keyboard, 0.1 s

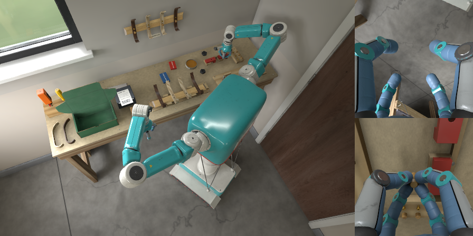R 351 1279 1216, 0 100 0, 36 0 93, 8, tips 0 -11 122, 11 0 122, 0 11 122, -11 0 122. L -154 1158 551, 0 100 0, 90 0 44, 56, tips 0 34 123, 35 0 123, 0 -35 123, -34 0 123. Base. Camera 1363, 1 88 48, 100 -1 0

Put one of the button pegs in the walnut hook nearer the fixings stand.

R> a17 s22 x8 L> x1
